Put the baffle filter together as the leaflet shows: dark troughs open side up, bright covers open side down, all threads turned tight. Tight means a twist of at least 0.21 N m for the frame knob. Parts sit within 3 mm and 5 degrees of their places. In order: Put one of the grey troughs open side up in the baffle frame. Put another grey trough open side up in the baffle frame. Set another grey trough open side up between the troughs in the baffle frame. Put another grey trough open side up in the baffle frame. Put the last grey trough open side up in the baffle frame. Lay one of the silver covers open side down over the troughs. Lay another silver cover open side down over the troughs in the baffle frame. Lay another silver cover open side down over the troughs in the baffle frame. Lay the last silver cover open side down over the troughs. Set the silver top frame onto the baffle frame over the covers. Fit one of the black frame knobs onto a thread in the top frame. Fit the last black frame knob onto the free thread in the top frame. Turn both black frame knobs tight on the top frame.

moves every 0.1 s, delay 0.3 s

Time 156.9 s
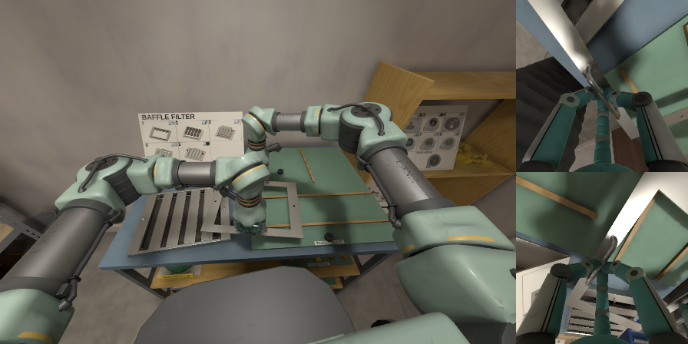C543 R500621371500600499494499400002t500487646i504505645m493505643e560547334 L495621317501600500507499600000t500510644i506500645m495500645e428565312

Lt500481488i475512480m525512479 B510550544
R486497497501500498500 Li475511481 B511556549
Lt500483490i476511482m525511481 B511554548
B509546542
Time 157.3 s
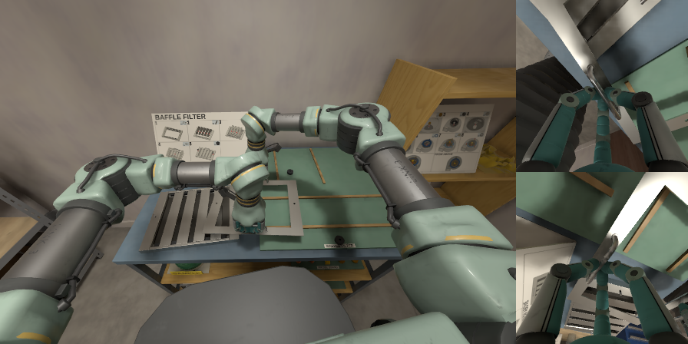C543 R496621371498600499494499400002t500487646i504505645m493505643e546547335 L492621317499600500507500600000t500512646i506499645m495500646e414565310

B507534531
B504519518
R508497499
hold
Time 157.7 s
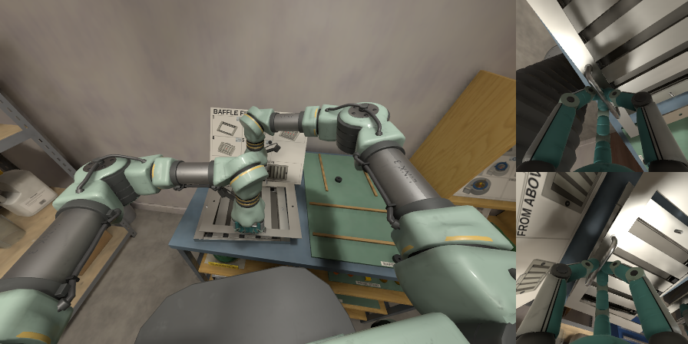C543 R499621371501600499494499400002t500487646i504505645m493505643e560547333 L495622316501600500507500600000t500510644i505500644m495500645e428565311

hold
hold
hold
hold
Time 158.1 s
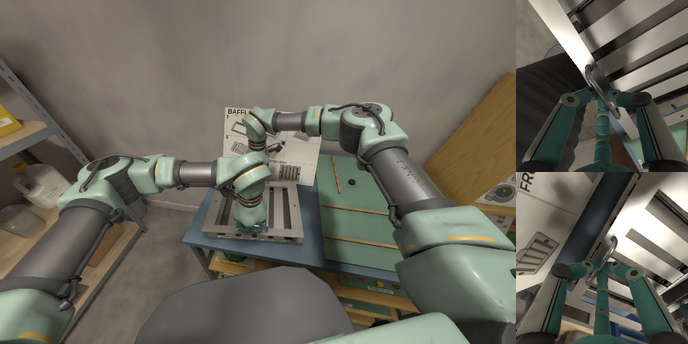C543 R499621371500600500493500400002t500487646i504505645m493505643e558547334 L495621316500600500508500600000t500510644i505500645m495500645e425565312

hold
hold
hold
R502499499501500500500 L501501499501500500500
